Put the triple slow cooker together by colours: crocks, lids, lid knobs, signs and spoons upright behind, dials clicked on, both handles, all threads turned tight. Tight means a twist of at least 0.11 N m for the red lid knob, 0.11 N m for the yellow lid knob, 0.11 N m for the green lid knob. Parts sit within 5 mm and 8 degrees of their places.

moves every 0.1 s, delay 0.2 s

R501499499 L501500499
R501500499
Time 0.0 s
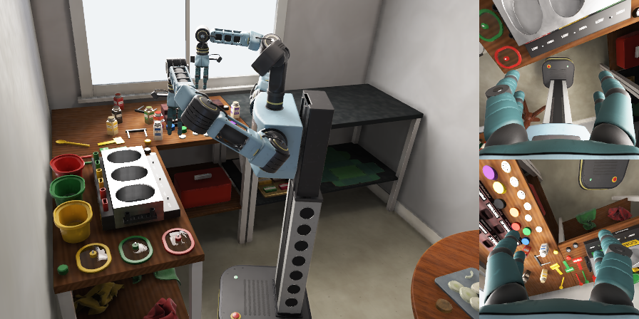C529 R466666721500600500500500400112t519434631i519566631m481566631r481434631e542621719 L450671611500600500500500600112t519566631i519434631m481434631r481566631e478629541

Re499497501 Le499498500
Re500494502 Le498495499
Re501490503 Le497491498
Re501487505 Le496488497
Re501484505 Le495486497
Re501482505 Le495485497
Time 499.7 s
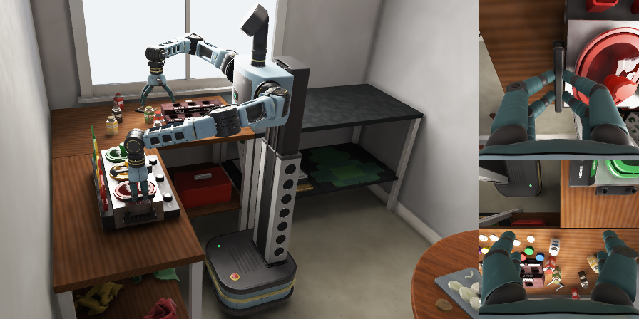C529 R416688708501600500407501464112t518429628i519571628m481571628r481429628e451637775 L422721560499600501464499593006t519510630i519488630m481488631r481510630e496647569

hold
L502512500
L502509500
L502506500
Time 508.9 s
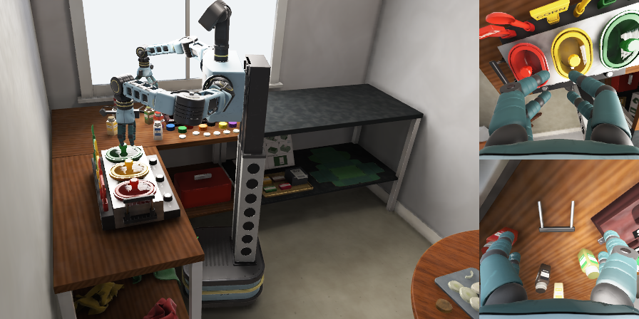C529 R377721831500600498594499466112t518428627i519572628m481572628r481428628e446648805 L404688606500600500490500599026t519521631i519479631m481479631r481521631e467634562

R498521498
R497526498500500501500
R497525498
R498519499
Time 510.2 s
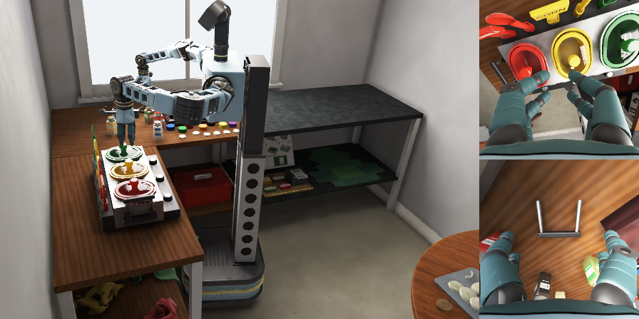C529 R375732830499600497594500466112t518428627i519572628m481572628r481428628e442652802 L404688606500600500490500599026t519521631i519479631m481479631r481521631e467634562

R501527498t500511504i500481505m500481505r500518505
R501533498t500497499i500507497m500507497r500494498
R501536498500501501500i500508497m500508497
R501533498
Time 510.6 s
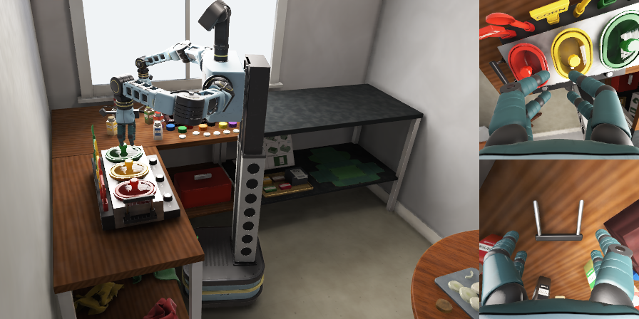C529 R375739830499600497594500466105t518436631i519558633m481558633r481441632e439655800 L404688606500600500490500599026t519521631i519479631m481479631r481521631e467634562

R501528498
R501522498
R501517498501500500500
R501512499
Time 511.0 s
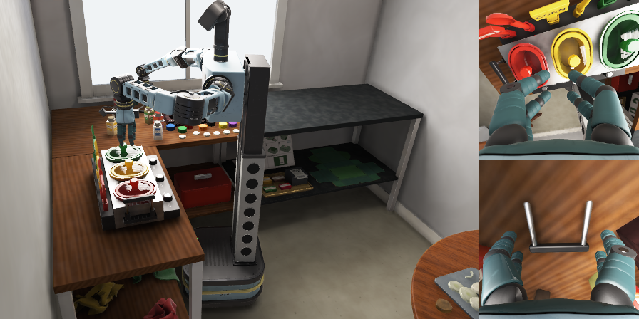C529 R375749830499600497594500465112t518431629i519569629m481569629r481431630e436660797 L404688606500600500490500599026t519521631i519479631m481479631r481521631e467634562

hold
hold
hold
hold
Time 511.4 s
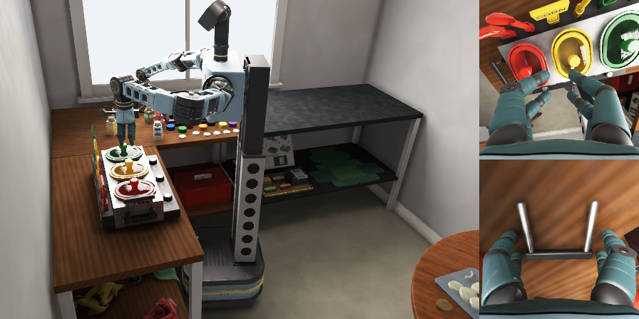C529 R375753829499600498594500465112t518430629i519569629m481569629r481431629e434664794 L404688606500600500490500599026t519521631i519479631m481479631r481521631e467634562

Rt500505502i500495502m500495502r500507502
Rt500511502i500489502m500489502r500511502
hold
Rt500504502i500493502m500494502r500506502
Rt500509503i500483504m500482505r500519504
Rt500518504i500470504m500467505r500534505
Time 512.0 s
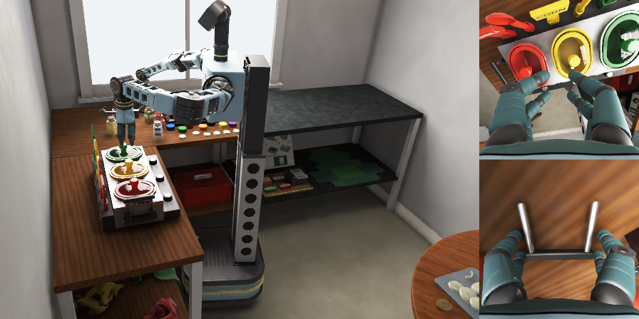C529 R375753830499600498594500465104t518440631i519561631m481563630r481437630e434664794 L404688606500600500490500599026t519521631i519479631m481479631r481521631e467634562

R501498499t500523503i500464503m500460504r500540503
R501493499r500540503
R501484499t500518502m500460503
R501471499
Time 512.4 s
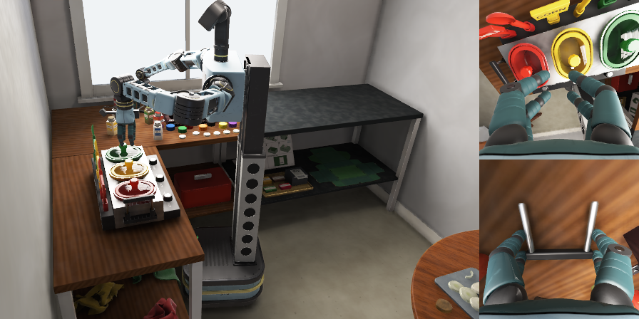C529 R375752829499600498594500465094t518445633i519555633m481562631r481438631e434664794 L404688605500600500490500599026t519521631i519479631m481479631r481521631e467634562

R501458499499500501500
R502445499498499501500r500539503
R502436499496498501500
R502429499495497502500
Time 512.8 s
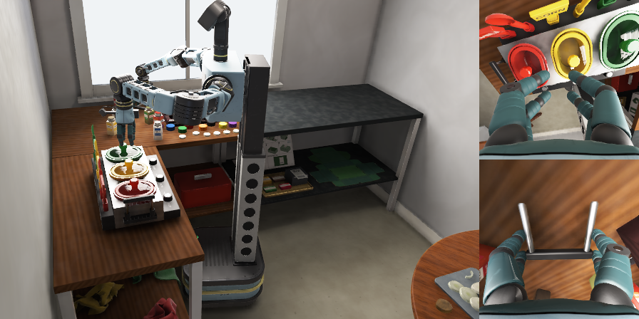C529 R374745830499600498594500465094t518445633i519555633m481562632r481438631e437658798 L404688606500600500490500599026t519521631i519479631m481479631r481521631e467634562

R502426499494496502500
R502424498494496502500
R502424496494496502500
R502425489493496502500
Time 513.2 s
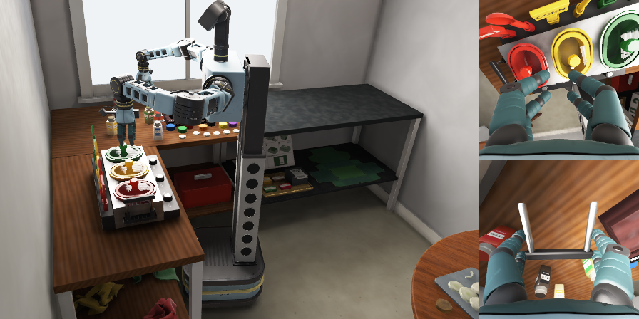C529 R375724829497600493595501468094t518445633i519555634m481562632r481438631e445650804 L404688606500600500490500599026t519521631i519479631m481479631r481521631e467634562

R502429479492495502500
R503437464491495502500
R504447451491494502500
R505462439491494502500
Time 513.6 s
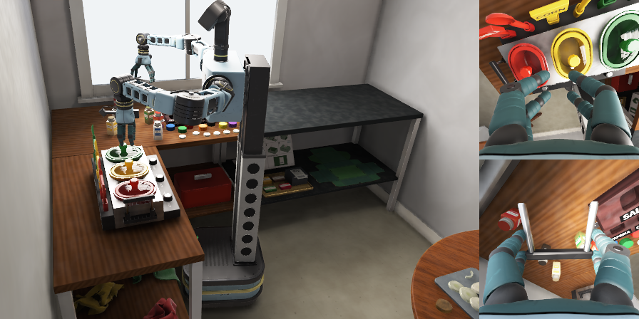C529 R375701827495599486596501472094t518445633i519555634m481562632r481438631e449645806 L404688606500600500490500599026t519521631i519479631m481479631r481521631e467634562

R505474432491494502500 L501499500
R504486427490494502500 L500497505502500500500
R504493425489494502500 L498495511504500500500
R504497424489494502500 L496492521508500501500
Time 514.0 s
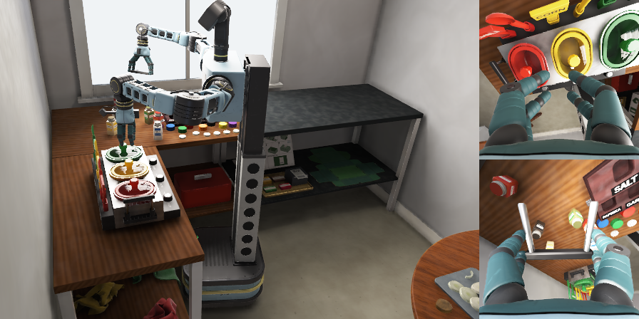C529 R376687810494597477598501478094t518445633i519555634m481562632r481438631e455644808 L404688606500600500490500599026t519521631i519479631m481479631r481521631e467634562

R505499424489494502500 L494488530512500501500
R505499423489493501500 L492485540518500501500
R505500424489493501500e495496499 L490482548524500502500e492500504
R504499423489493501500 L488480553530499502500e492499504
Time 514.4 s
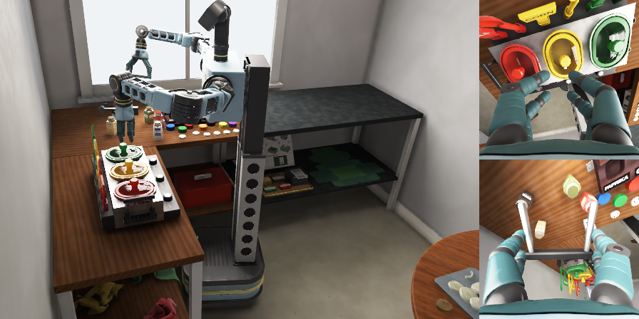C529 R378685786494594467599501484094t518445633i519555634m481562632r481438631e458644809 L402685611500600507490493599026t519521631i519479631m481479631r481521631e465633563

R504499424489494501500 L487478556533499502500e491503504
R505499423489494501500 L487478557534499502500e490505504
R505500424489494501500 L487478557533500502500
R505500424489494501500 L487480555530500502500
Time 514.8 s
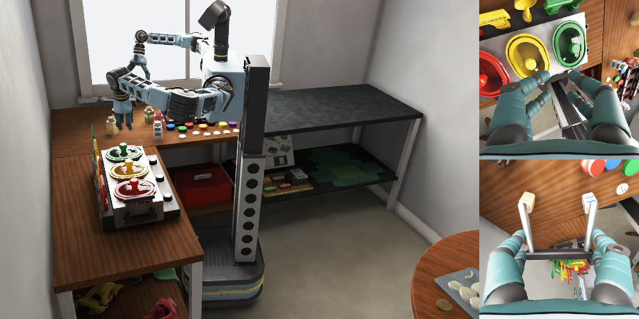C529 R381685759496589455600501492094t518445633i519555634m481562632r481438631e455643808 L397678631497592539490461592026t519521631i519479631m481479631r481521631e461633565

R505500424489494500500 L489484551525500502500
R504500424489494500500 L491491545518499502500
R504500424490495500500 L494499539512499501500
R504499424490495500500 L497505529
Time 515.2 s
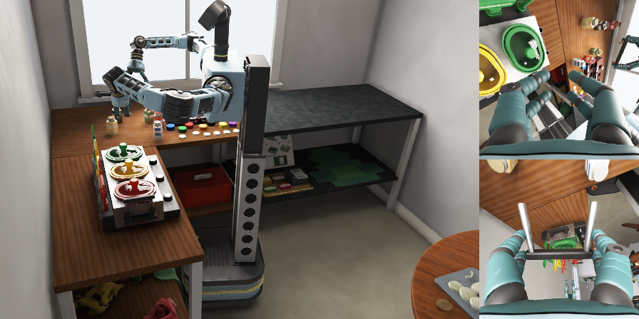C529 R383685735499584446600500499094t518445633i519555634m481562632r481438631e447642805 L392672649494576565492435576026t519521631i519479631m481479631r481521631e455635567

R505499423491495500500e462494477 L499507520
R505499423491495500500i500470501r500540503e461492473 L500505511
R505500423492496500500 Le496500503
R504500426492497500500
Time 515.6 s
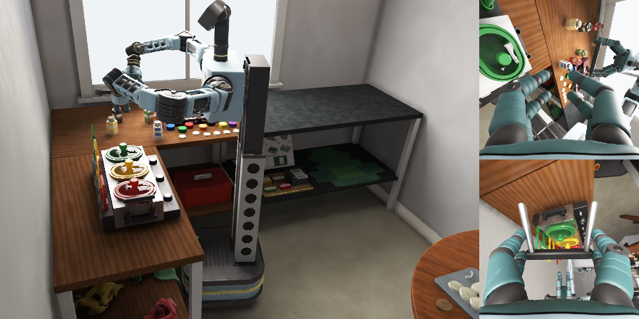C529 R384685713502579439600500504094t518445633i519555634m481562632r481438631e439641800 L390673658493571570492430571026t519521631i519479631m481479631r481521631e452636569

R504500429493497500500
R504500437494497500500
R504499446495498500500
R503500459
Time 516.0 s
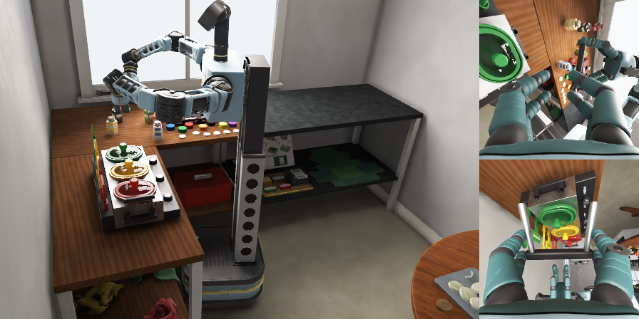C529 R387685687506574433600500509094t518445633i519555633m481562632r481438631e425638787 L390674659493571570492429570026t519521631i519479631m481479631r481521631e451636570

R503499470497499500500
R502499482
hold
hold
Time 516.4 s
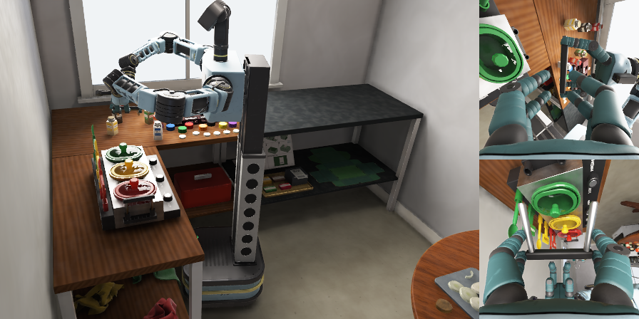C529 R388685675507571430599500510094t518445633i519555633m481562632r481438631e420637781 L390674659493571570492429570026t519521631i519479631m481479631r481521631e451636570

hold
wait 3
R501500501
L501499501
hold
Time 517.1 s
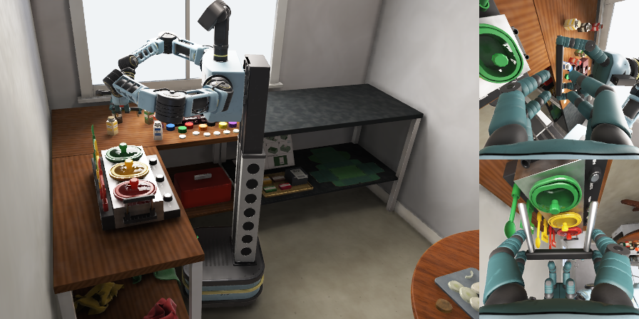C529 R388685673508571430599500511094t518445633i519555633m481562632r481438631e419638779 L390674659493571570492429570026t519521631i519479631m481479631r481521631e451636569

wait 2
R502499501 L501505506500500501500
L501510511
L501516516499500501500
L500518519
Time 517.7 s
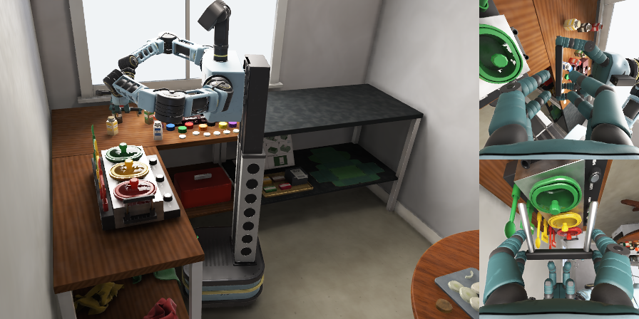C529 R388685673508571430599500511094t518445633i519555633m481562632r481438631e419638779 L389675660493571570492429570026t519521631i519479631m481479631r481521631e450636570

L500517518
L500514515500500501500
L501509509
hold
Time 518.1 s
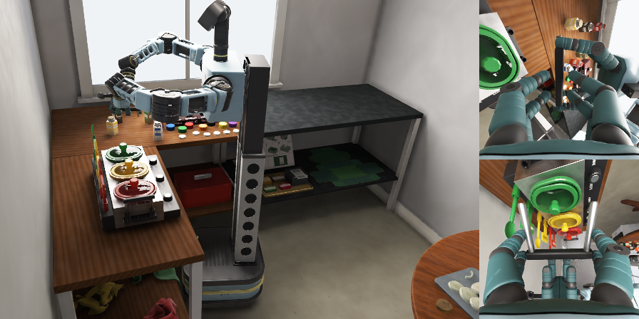C529 R388685673508571430599500511094t518445633i519555633m481562632r481438631e419638779 L389681666492571570493430571026t519521631i519479631m481479631r481521631e447637573

hold
hold
hold
Lt500494500i500506500m500505500r500496501
hold
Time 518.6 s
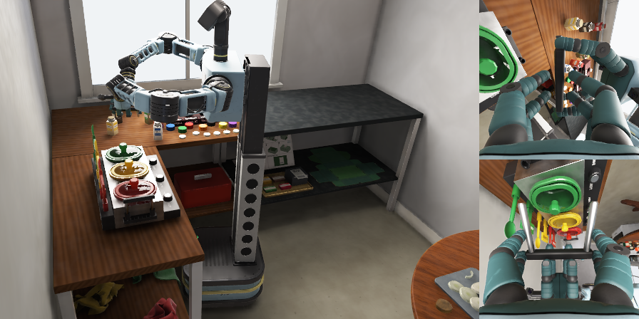C529 R388685673508571430599500511094t518445633i519555633m481562632r481438631e419638779 L389682667492571570493430571026t519521631i519479631m481479631r481521631e446638573

Lt500494500i500506500m500505500r500496500
Lt500494500i500506500m500505500r500494500
Lt500494500i500506500m500505500r500494500
Lt500499500i500506500m500505500
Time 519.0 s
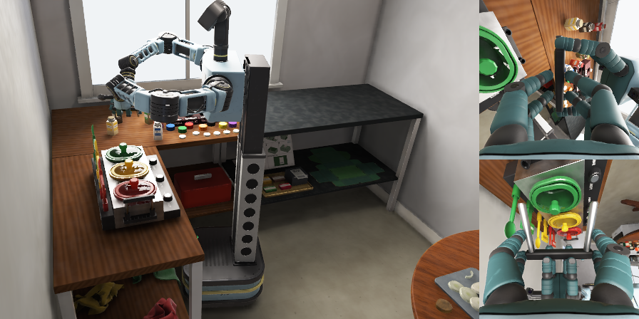C529 R388685673508571430599500511094t518445633i519555633m481562632r481438631e419638779 L389682667492571570493430571014t519515631i519484631m481484631r481517631e446638573

Rt500519502i500471501m500460503r500541502 Li500501499m500505500r500494500
Lt500483492i500523488m500522489r500478489
R501499500 Lt500469481i500541470m500539472r500460471
Lt500461471i500549452m500548453r500451452
Lt500463472
Lt500464473r500453454
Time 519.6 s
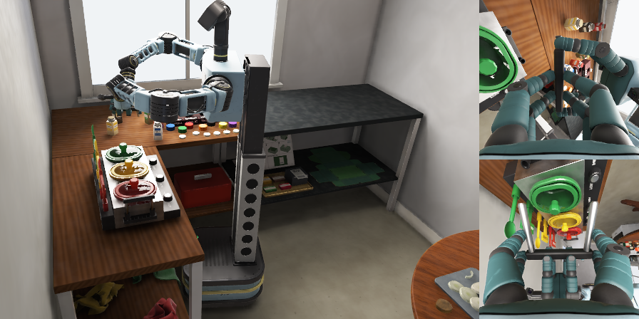C529 R388685673508571430599500511094t518445633i519555633m481562632r481439631e419638779 L389682667492571570493430571007t519511631i519488631m481488631r481512631e446638573

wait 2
Rt500509502i500486502m500480504r500521504
Rt500499500i500499500m500499500r500501500
Rt500498500i500502500m500502500r500498500
Rt500496500i500504500m500504499r500496499
Rt500490497i500510497m500508497r500492497
Rt500488496i500512496m500508496r500492497
Rm500505498r500494498
Ri500507497r500498499
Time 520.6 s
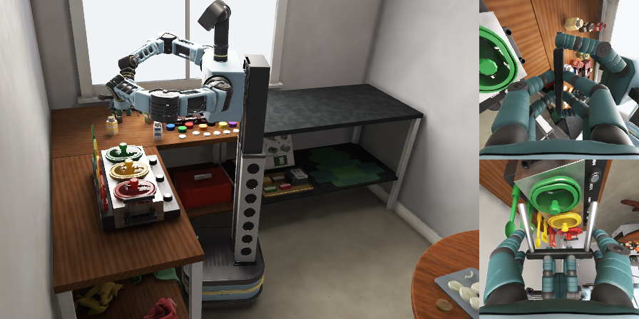C529 R388685673508571430599500511108t518437632i519561632m481568630r481433630e419638779 L389682667492571570493430571006t519511630i519488631m481489631r481511631e446638573

Rt500498499
hold
R501497503t500499499
R501492508
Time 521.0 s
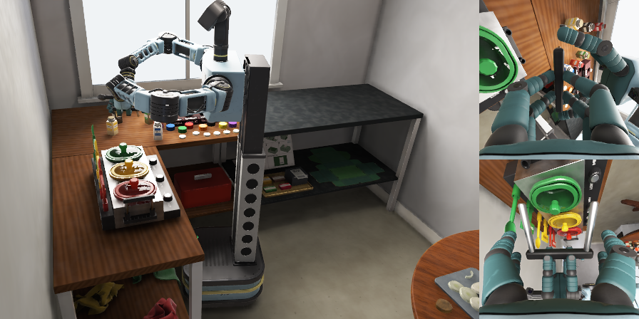C529 R388685673508571430599500511112t518430629i519570629m481572628r481429628e419638779 L389682667492571570493430571006t519511630i519488631m481489631r481511631e446638573

R501486514
R500480520
R500478522 Lt500465474m500547453r500453453
R500480519
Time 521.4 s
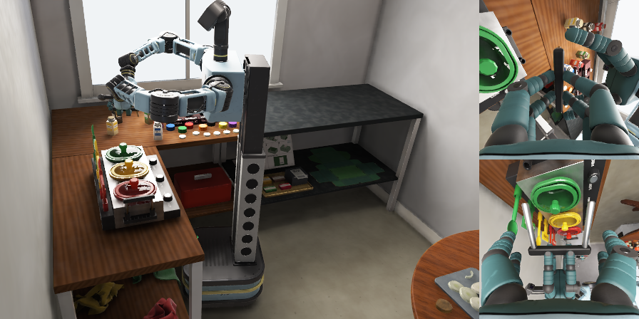C529 R388683675507571430599500511112t518429628i519570628m481571628r481429628e420637781 L389682667492571570493430571006t519511630i519488631m481489631r481511631e446638573

R501486513
R501492507
L501499500
hold
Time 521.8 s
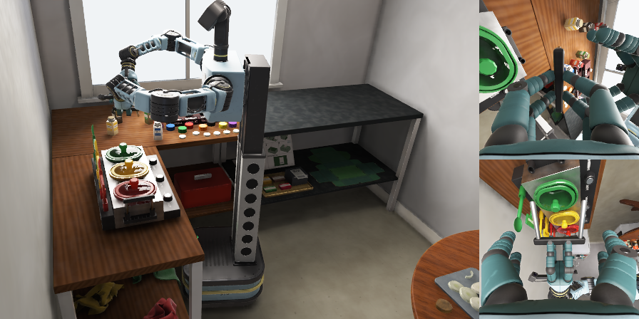C529 R387677681507571429599500511112t518429628i519570628m481571628r481429628e423636785 L389682667492571570493430571006t519511630i519488631m481489631r481511631e446638573

hold
R502501507502500500500 L499504502496498500500
R503502515504500500500 L496509503491497500500e490489512
R504504527507500501500 L493514506484495499500e484480521
R504506538511500501500 L492517508479493498500
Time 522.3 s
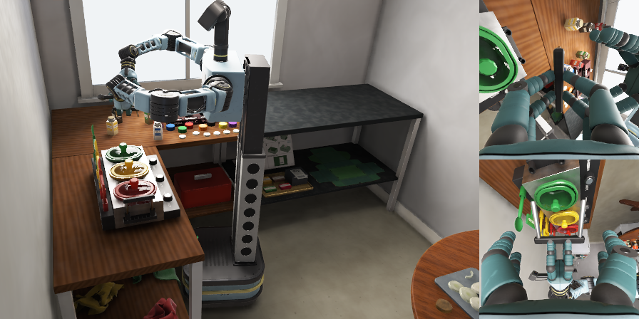C529 R387676683507571430599500511112t518429628i519570628m481571628r481429628e425636786 L388683667492573568492431572006t519511630i519488631m481489631r481511631e445637574

R505508551516500501500 L491518508474492496500
R506509559521500501500 L491519508472491496500
R507509564526500501500 L491518508471491495500t500465475m500547452
R507510566529500502500 L491518508471491495500
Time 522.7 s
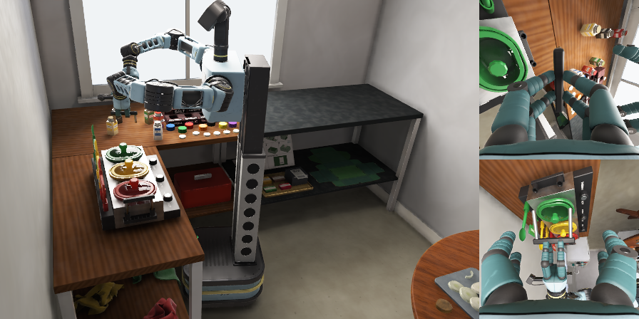C529 R387678693506578437599500511112t518429628i519570628m481571628r481429628e428635790 L386688668491584553486446583006t519511630i519488631m481489631r481511631e440631581

R507510567531500502500e514489508 L490519508471491494500
R507510567531500501500 L490521507472491494500
R506510564529500501500 L491524507476492494500
R506509560526500501500 L492527506480493495500
